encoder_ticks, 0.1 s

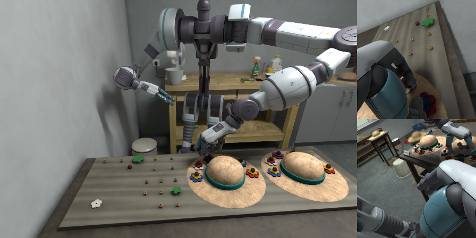R joints -9 48 3 136 103 -85 -4, 222 -174 203, -69 37 -62, 51 86 -4, 119, tips 21 -14 152, 30 130 154, 6 130 155. L joints 89 60 -117 119 50 -23 31, 497 144 58, -7 -12 -99, -65 76 -4, 14, tips 24 -34 133, 26 -81 135, 9 -54 92. Torso joints 549. Base. Camera 1189 247 541, -86 -30 -41, -32 95 -1
1943,2598,2081,3591,3223,1086,1997,119,21,-14,152,30,130,154,6,130,155,3065,2732,722,3406,2620,1786,2404,14,24,-34,133,26,-81,135,9,-54,92,549,0,0,2048

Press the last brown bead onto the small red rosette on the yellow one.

1943,2598,2080,3589,3223,1086,1995,119,21,-14,152,30,130,154,6,130,155,3114,2650,690,3366,2705,1802,2348,13,25,-34,133,26,-82,136,9,-54,91,550,0,0,2048
